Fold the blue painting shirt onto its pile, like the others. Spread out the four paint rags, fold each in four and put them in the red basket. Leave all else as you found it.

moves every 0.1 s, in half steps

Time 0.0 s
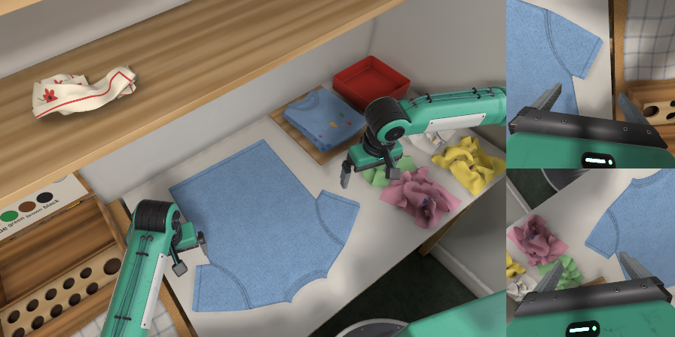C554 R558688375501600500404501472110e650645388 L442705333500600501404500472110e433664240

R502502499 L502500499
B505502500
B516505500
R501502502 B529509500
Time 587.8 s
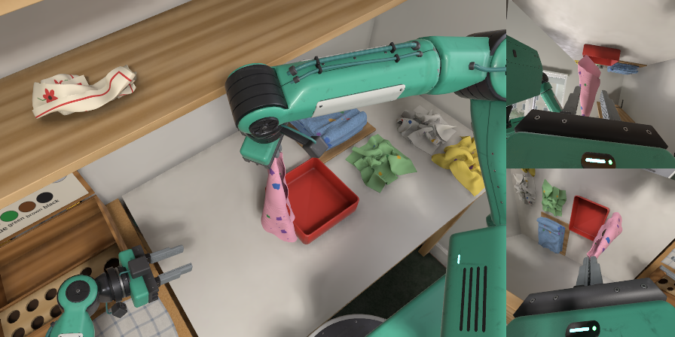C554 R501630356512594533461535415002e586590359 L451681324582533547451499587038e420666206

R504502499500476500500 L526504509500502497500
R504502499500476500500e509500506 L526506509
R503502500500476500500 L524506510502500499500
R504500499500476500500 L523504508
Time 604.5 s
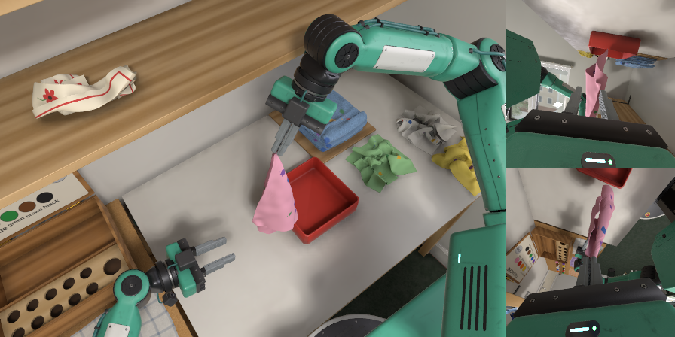C554 R502631356459587473584524451002e606622396 L474685330586521547452499588034e419678212

hold
hold
hold
hold
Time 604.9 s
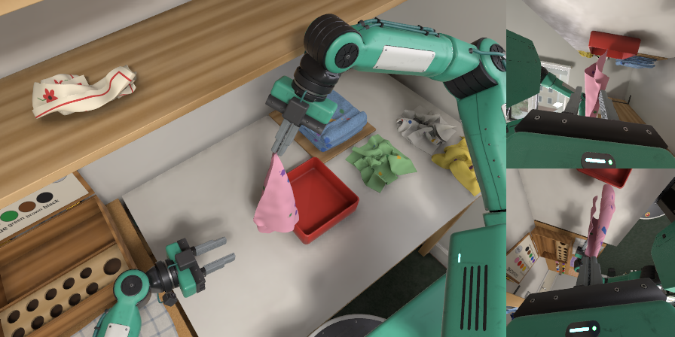C554 R502631356459587473584524451002e606622396 L474685330586521547452499588034e419678212

hold
hold
hold
hold
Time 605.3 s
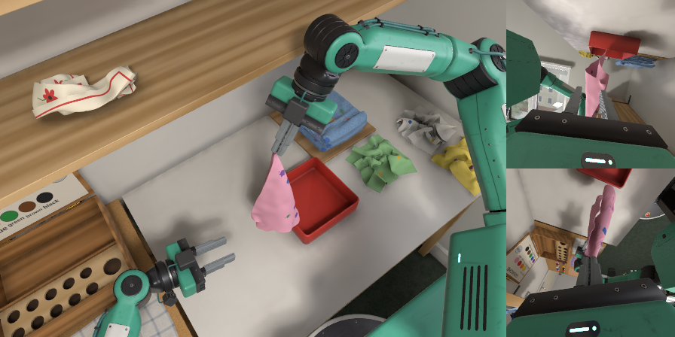C554 R502631356459587473584524451002e606622396 L474685330586521547452499588034e419678212

hold
hold
hold
hold
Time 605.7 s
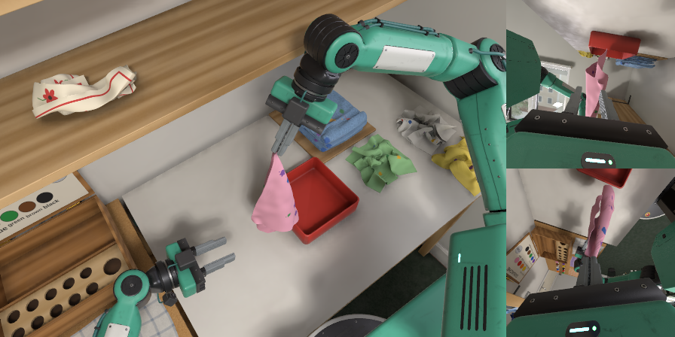C554 R502631356459587473584524451002e606622396 L474685330586521547452499588034e419678212

hold
hold
hold
hold
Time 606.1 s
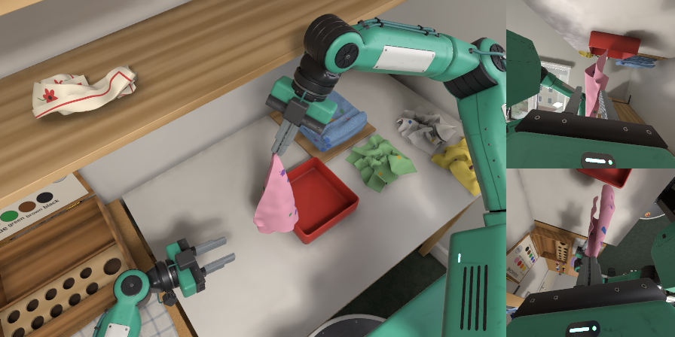C554 R502631356459587473584524451002e606622396 L474685330586521547452499588034e419678212

hold
hold
hold
hold
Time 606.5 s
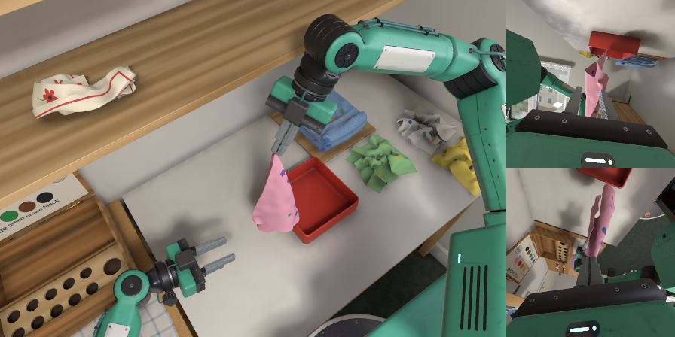C554 R502631356459587473584524451002e606622396 L474685330586521547452499588034e419678212

hold
hold
hold
L507500503500502500500
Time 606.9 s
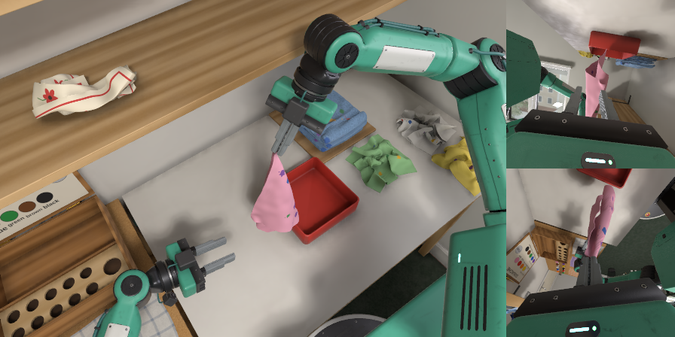C554 R502631356459587473584524451002e606622396 L474685330586521547452499588034e419678212

R504500499500498500500 L511500505500502500497e495496511
R504500499500496500500 L514502510
R503502498500494500500 L518502512498502501500
R502502499500494500500 L522502514
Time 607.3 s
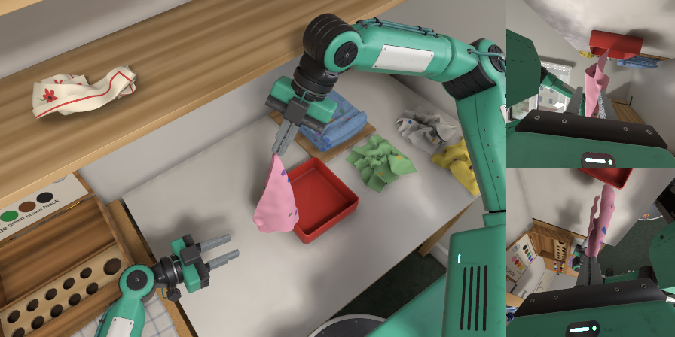C554 R502631356460587472585524454002e605623396 L477685333587521545454500589031e418678215

R503502500500494500500 L522500514500502500500
R504500499500494500500e496498498 L522500514501504502500
R504500499500492500500e496498498 L523500515501504502497
R503500500500492500500 L523502515500502500500
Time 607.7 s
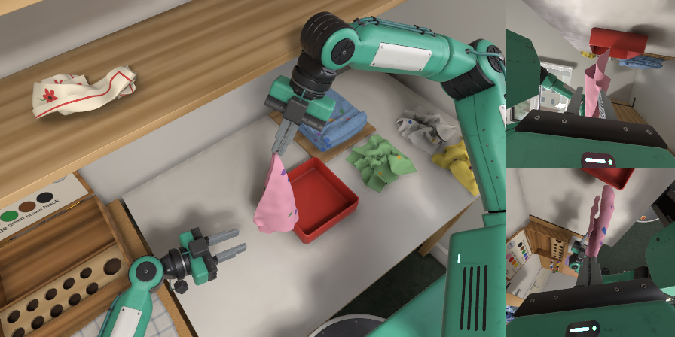C554 R502631356462587470588524459002e604623396 L481685336588521543456499590028e417679220

R503502500500494500500 L522502514500502500497
R503502498500494500500 L522502514
R503500498500492500500 L522502514500502500500
R503500498500492500500 L522502514500504500500
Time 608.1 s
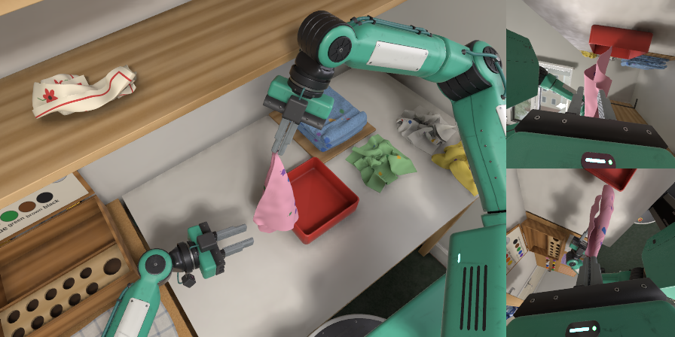C554 R502631356464587468590524463002e603624396 L486685339588521542457500590028e416681225

R503502500498494501500 L519500513
R504502499498496501500 L517500510500502500500
L512502506
R503500498502498499500 L507502503
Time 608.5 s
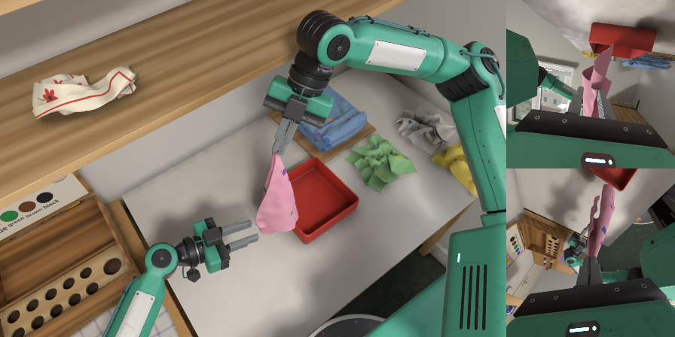C554 R502631356464587466591524465002e603625396 L488685341589521540459500591028e415682229

hold
hold
hold
hold
hold
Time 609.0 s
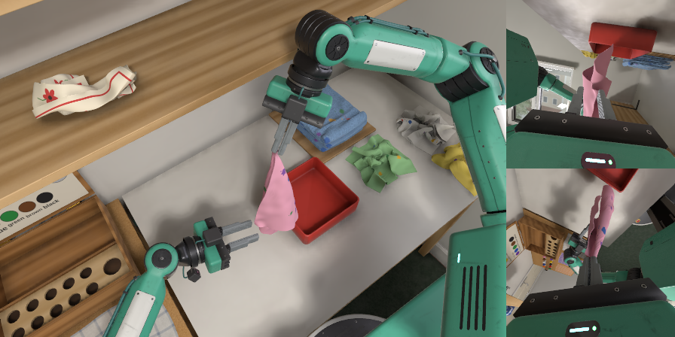C554 R502631356465588467591524466002e602624396 L488685341589521541459500591028e415682229

hold
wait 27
L504500502
L505500507
L508500511
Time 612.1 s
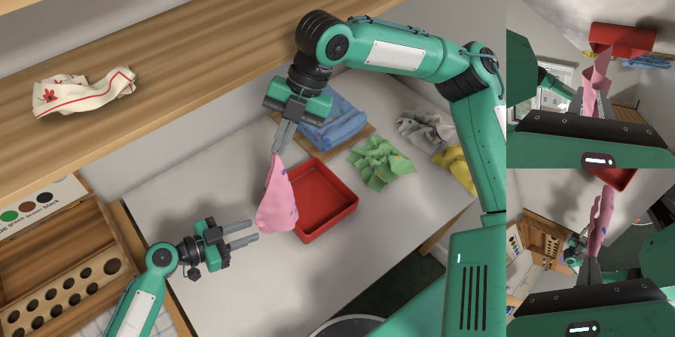C554 R501631356465588467591524466002e602624396 L488685342589521540459500591028e415682230

L509502513
L511502512
L514502510
L517502507
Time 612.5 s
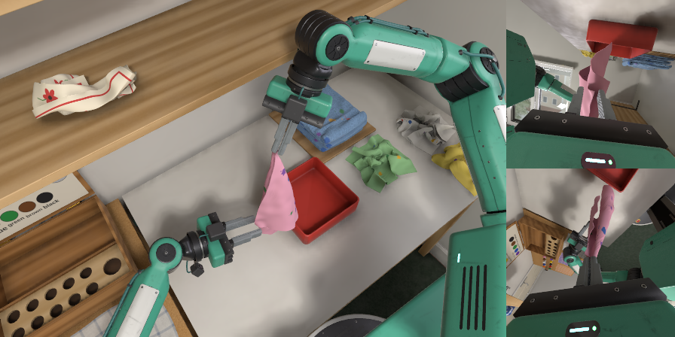C554 R501631356465588467591524466002e602624396 L490685344589521540459500591028e415683233

L517504507
L515504504
L511504502500500500484
L506502501
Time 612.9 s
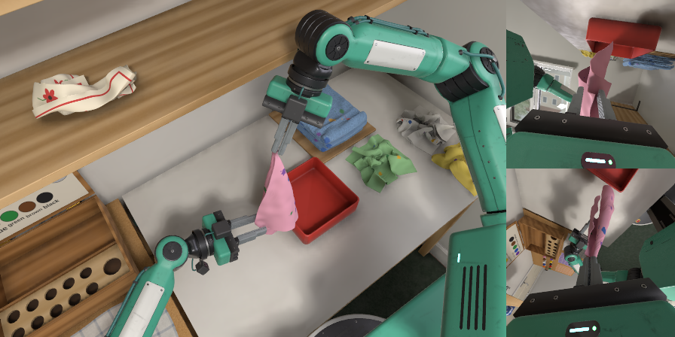C554 R502631356465588467591524466002e602624396 L493686346589521540459500591023e415684235

L502502503500500500477e501508509
Le501508509
L501500502
hold
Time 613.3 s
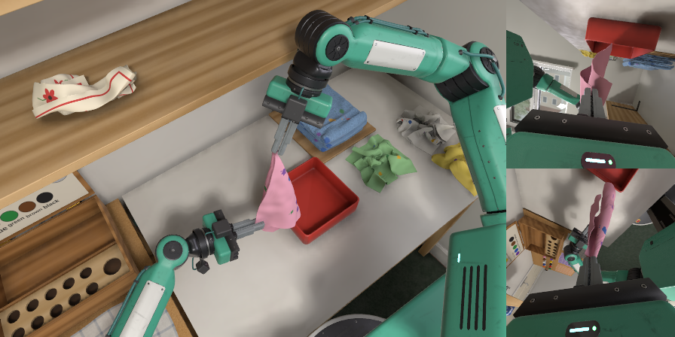C554 R501631356465588467591524466002e602624396 L493686346589521540459500591002e415685236

L502500499
hold
hold
hold
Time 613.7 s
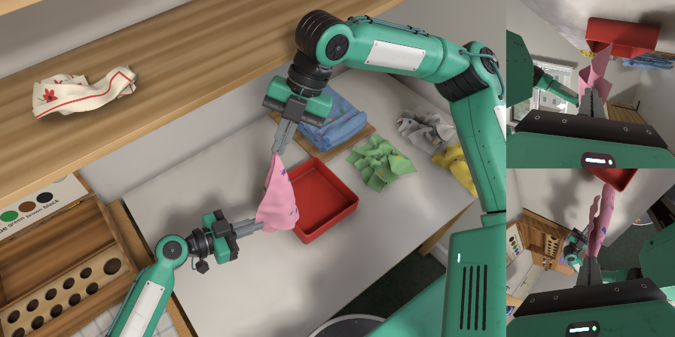C554 R502631356465588467591524466002e602624396 L493686346589521540459500591002e415685236

L498498497500500503500
L494496492498498504500
L488492486497498507500
L485490482497498507500
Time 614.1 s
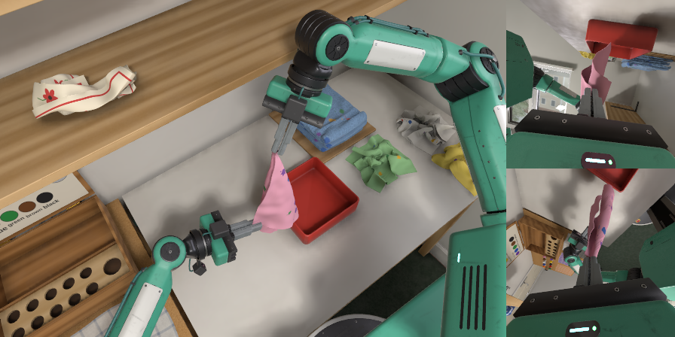C554 R501631356465587467591524466002e602624396 L491685345588524541458500591002e415683234

L481488479496496508500
L479488478494496509500
L479486478495496511500
L481486479497496510500
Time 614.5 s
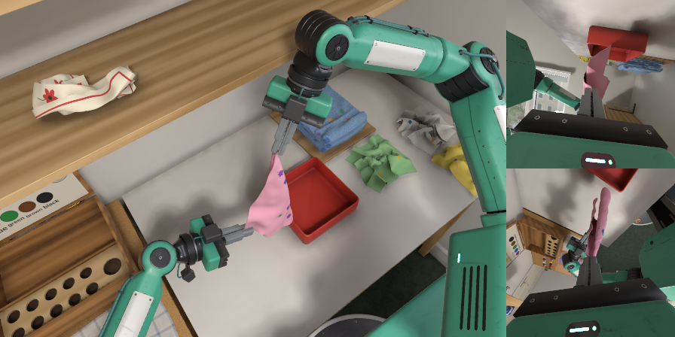C554 R501631356465588467591524466002e602624396 L486682340585530543455500589002e415679228

L481488479497496510500
L482488481496498508500
L485490486497498507500
L490494490498498504500
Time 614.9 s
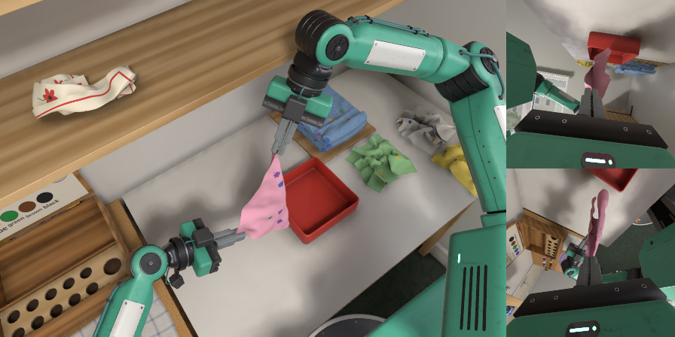C554 R502631356465588467591524466002e602624396 L482679337582536544453499588002e416676223

hold
hold
hold
hold
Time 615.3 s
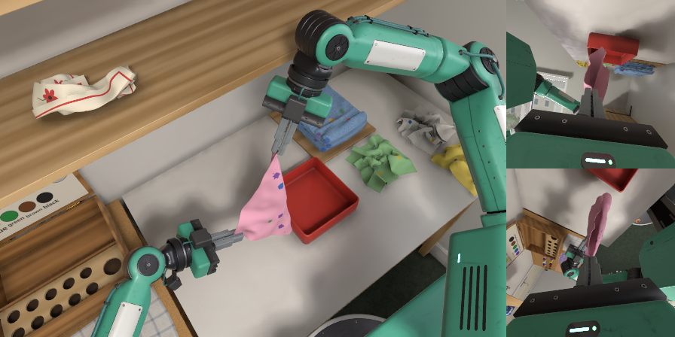C554 R501631356465588467591524466002e602624396 L481679336582537544453500588002e416676222

hold
hold
hold
hold
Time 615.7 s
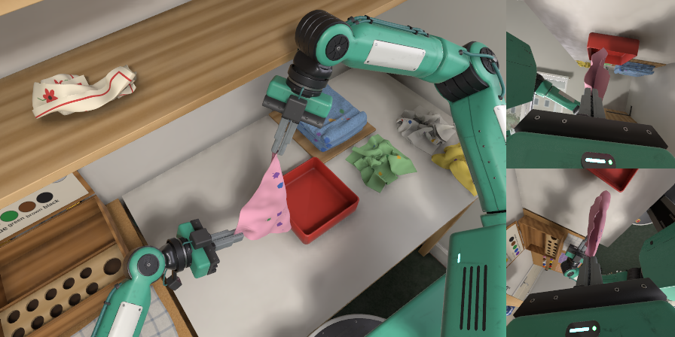C554 R501631356465588467591524466002e602624396 L481679336582537544453500588002e416676222

hold
hold
hold
hold
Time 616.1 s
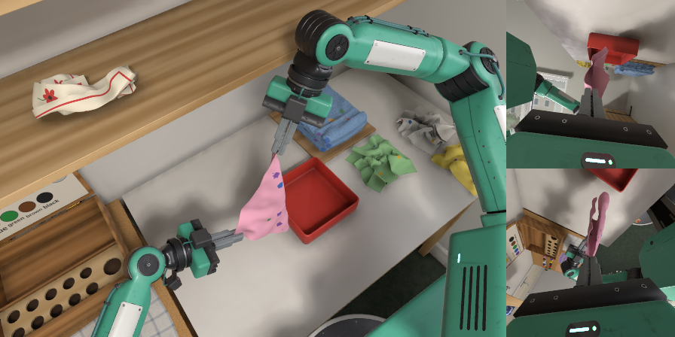C554 R502631356465588467591524466002e602624396 L481679336582537544453500588002e416676222

hold
hold
hold
hold
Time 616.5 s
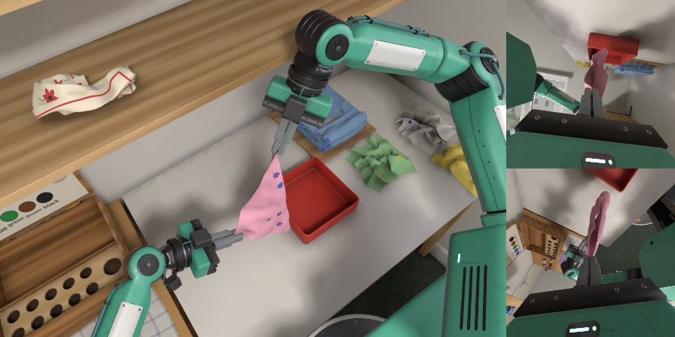C554 R502631356465588467591524466002e602624396 L481679336582537544453500588002e416676222

hold
hold
hold
hold
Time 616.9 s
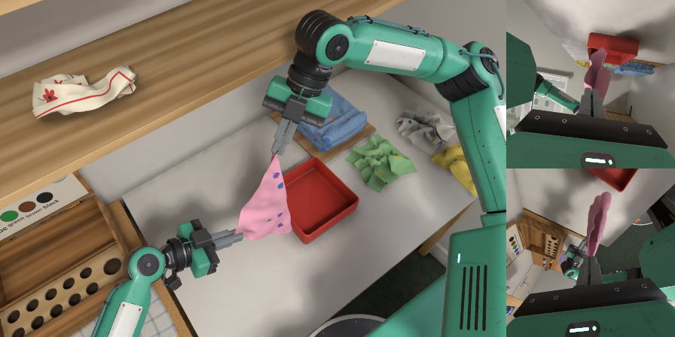C554 R501631356465588467591524466002e602624396 L481679336582537544453500588002e416676222

hold
hold
hold
hold
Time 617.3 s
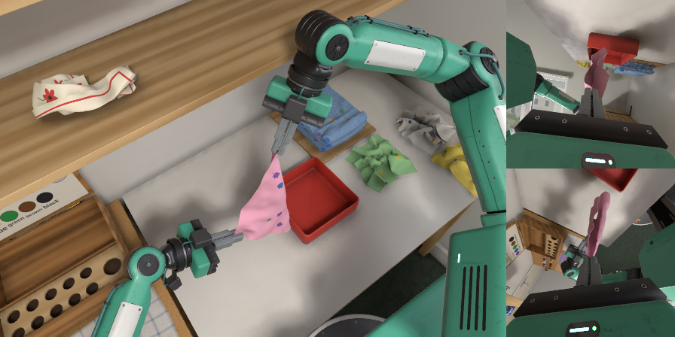C554 R501631356465588467591524466002e602624396 L481679336582537544453500588002e416676222

hold
hold
R502508499500504503500 L497496495500498507500
R502516499501508504500 L489490491499496513500
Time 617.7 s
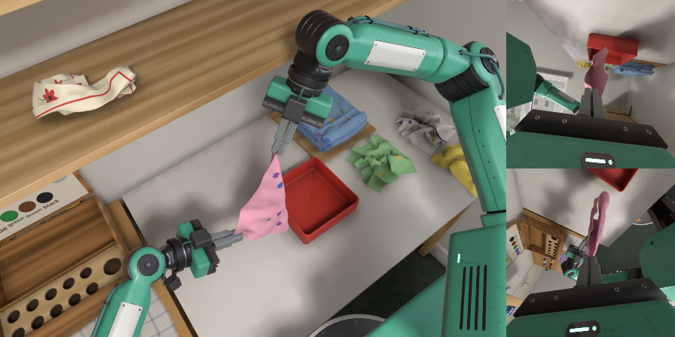C554 R501631356464587467590524465002e603625396 L480679336581538544452499588002e416675222

R503524500502514506500 L480484489499494520500
R500530500502518506500 L472480488501494526500
R498536501501520509500 L466478487500492532500
R497538502501520509500e525502504 L463476489499492533500
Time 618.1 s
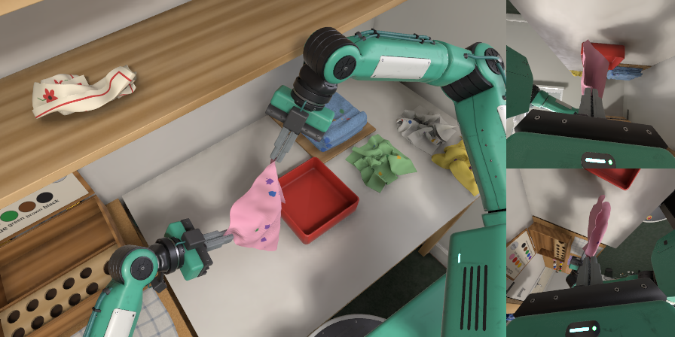C554 R501637356456586473584529455002e607627398 L474674333571552548449490586002e416671219

R498538504501522509500e525502504 L463478492499492533500
R497538502501522509500e521504505 L464482494501492533500
R497540502501522509500e520504503 L463486497501492533500
R496538505501522509500 L466490500500492534500e497480507
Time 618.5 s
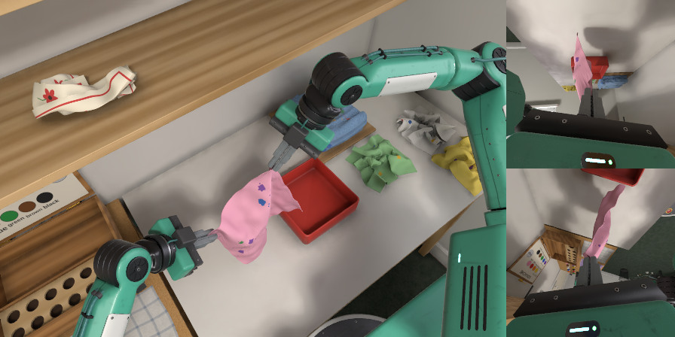C554 R499646357447583482574535442002e612627399 L466670332553567552448477582002e416667219

R496536508504520509500 L463494504501490533500
R495536511507516510500 L464494508503488532500
R490538517508512511500 L462498512502486530500
R482536527509512513500 L458498517502486530500
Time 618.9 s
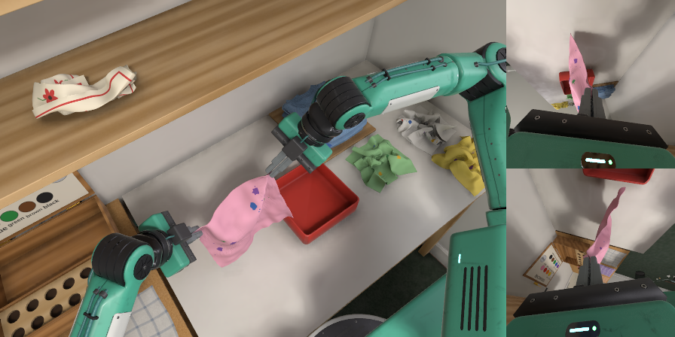C554 R497653359439579492564542436002e615628400 L457669334531576556448464578002e416664220

R477536536509510513500 L454498525503486532500
R472534544511510512500 L453496531503486532500
R467534550511510512500e493512505 L451498537503486532500
R463534555509510513500e489516505 L448498541505486531500
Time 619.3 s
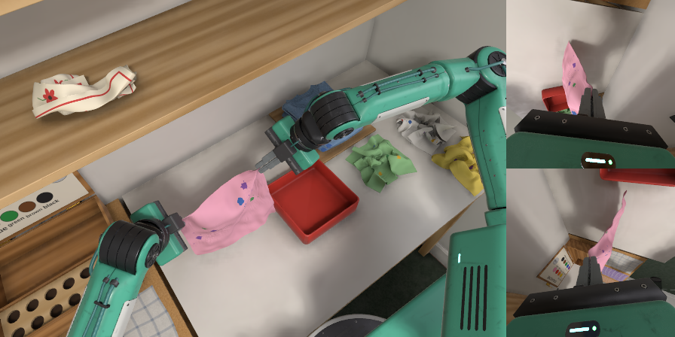C554 R491661369433574503555552435002e614632401 L447668340507580560451451572002e415662226

R463532558508510511500e487518506 L450498540504486529500
R465530554510510510500 L454498540502486528500
R472520544509508509500 L464498533503488522500
R482516530505506507500 L477500523503492515500
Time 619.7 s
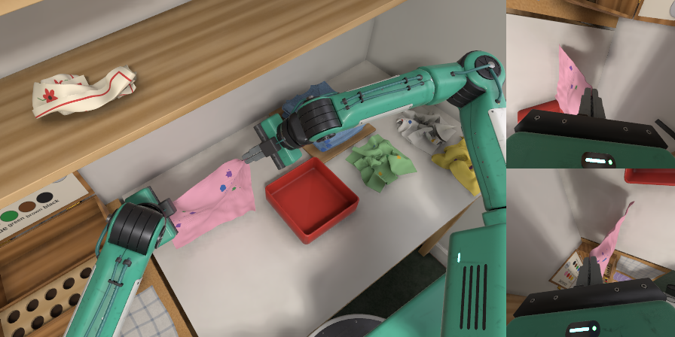C554 R483666379428569511547559435002e612635402 L437668348488578561454441567002e414660234

R493508515 L491498511501496509500
hold
R503500500501500502500 L502500499
hold
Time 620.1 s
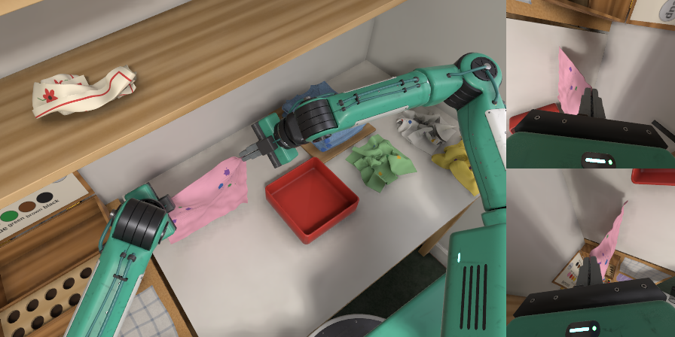C554 R482668382427567513545561435002e611637403 L435668350483577561456438565002e414660235

hold
R503500498
hold
hold
